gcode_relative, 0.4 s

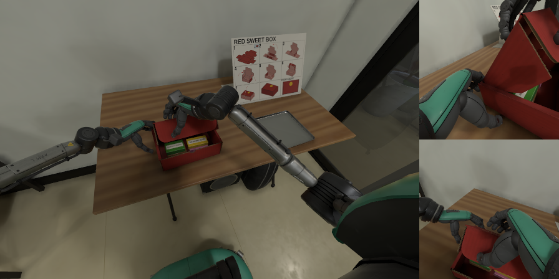R 536 -55 859, 7 47 -88, 99 7 12, 62, tips 15 8 124, 21 85 126, 4 85 126, -13 85 122, -27 89 109. L 590 11 738, -8 -54 -84, -79 54 -27, 71, tips 15 -4 125, 21 -92 126, 4 -89 126, -13 -90 122, -27 -90 109. Base. Head -20 41. Camera 152 -27 1246, 58 -25 -77, -33 -94 6

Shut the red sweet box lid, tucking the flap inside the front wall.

T1 G91 G1 X-4.8 Y-0.5 Z-28.6 A0.8 B-9.2 C-0.5 S59.5
T1 M100 (thumb) -0.9 0.0 0.1
T2 G91 G1 X0.0 Y0.0 Z0.0 A0.0 B0.0 C0.0 S69.8
